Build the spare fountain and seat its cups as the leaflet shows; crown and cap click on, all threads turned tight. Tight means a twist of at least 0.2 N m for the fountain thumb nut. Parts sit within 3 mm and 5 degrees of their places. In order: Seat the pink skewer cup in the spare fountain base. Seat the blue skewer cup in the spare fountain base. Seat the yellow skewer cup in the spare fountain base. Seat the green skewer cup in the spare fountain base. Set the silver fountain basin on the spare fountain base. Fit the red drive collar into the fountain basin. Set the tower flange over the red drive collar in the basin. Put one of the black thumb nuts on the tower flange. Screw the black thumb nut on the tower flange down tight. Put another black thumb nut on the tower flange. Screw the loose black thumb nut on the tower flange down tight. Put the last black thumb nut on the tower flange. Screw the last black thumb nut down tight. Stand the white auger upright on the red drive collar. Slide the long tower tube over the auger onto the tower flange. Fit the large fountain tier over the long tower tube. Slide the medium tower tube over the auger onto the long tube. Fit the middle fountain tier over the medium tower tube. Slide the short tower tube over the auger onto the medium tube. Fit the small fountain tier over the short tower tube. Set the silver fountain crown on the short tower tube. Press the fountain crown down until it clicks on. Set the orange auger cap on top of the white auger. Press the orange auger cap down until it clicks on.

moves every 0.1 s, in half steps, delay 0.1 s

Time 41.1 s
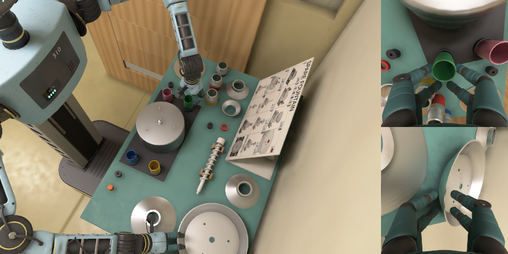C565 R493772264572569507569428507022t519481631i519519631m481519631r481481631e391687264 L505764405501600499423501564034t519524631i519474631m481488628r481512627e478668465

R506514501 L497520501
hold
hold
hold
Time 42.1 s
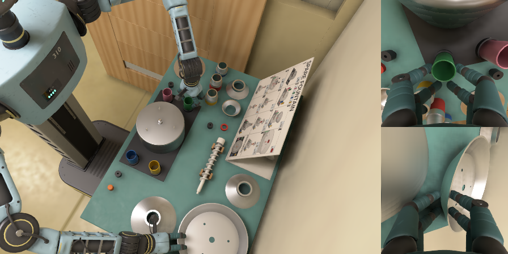C565 R495775264572569507569428506012t519486631i519514631m481514631r481486631e393693266 L504768405501600499423501564037t519526631i519472631m481487628r481512627e478670464

Rt500505500i500495500m500495500r500506500 Lm500484502r500517503
Rt500505500i500495500m500495500r500506500 L497500501t500504500i500497500m500485502r500515503
Rt500505500i500495500m500495500r500505500 Lr500510502
Rt500503500i500494500m500495500r500501499 Lm500494501
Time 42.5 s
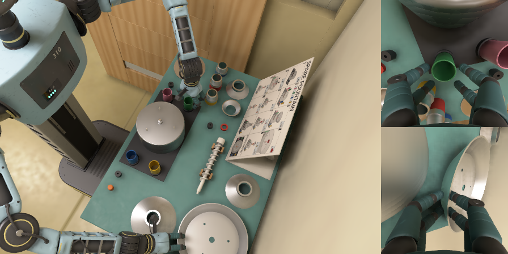C565 R495775264572569507569428506002t519492631i519509631m481509631r481492632e393693266 L504768405501600499423501564052t519534631i519465631m481471630r481529630e478670464

Rt500514492i500478488m500479488r500523487
Rt500527481i500461468m500461469r500540467 Lr500502500
Rt500536469i500453448m500454449r500548447
Rt500534471r500546449
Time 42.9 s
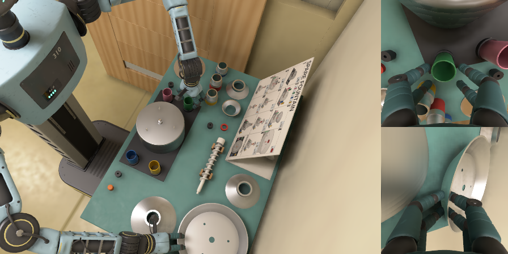C565 R495776263572569507569428506000t519495630i519506631m481507631r481494630e393693266 L504768405501600499423501564050t519533631i519466631m481467631r481532631e478670464

Rt500533473r500545451
Rt500532474
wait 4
R496494503
hold
hold
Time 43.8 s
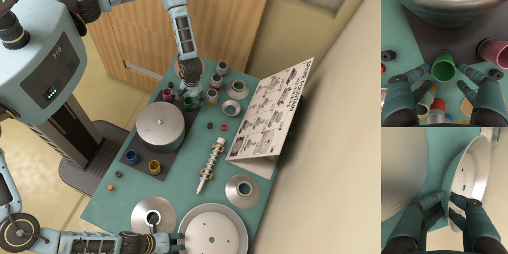C565 R495776263572569507569428507000t519495629i519506631m481506631r481495630e393692266 L504768405501600499423501564050t519533631i519466631m481467631r481533631e478670464

hold
R495484504502500492500 L499486502
R494472506503498483500 L499474502
R492464507504496477500 L497464501
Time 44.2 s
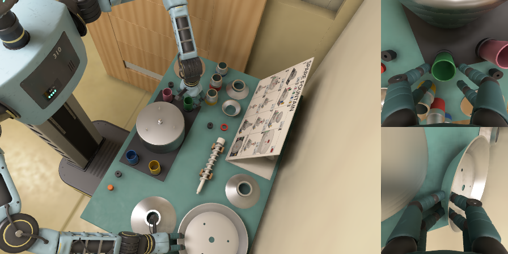C565 R495775263573568507568427506000t519495629i519506631m481506631r481495630e392692266 L505767405501600499423501564050t519533631i519466631m481467631r481533631e478670464

R489458512503492474500t500531475i500454448m500455449r500545452 L498460499500496500500
R478444527502482480500 L504456493500484500500
R467430543501468487500 L514454487500468500500
R465428554499458493500 L519460483499456502500
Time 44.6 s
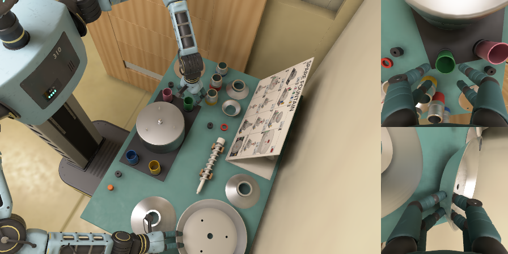C565 R493768266579560513559420509000t519496629i519507631m481507631r481495630e384696265 L505761404501600499420501561050t519533631i519466631m481467631r481533631e477668466

R464432556500452496500 L523468479497450501500
R470440554502450497500 L524478477498450499500
R474446554502448497500 L524486477500450500500t500495500i500505500m500505500r500495500
R479452554502448497500e504500500 L524490477500450500500
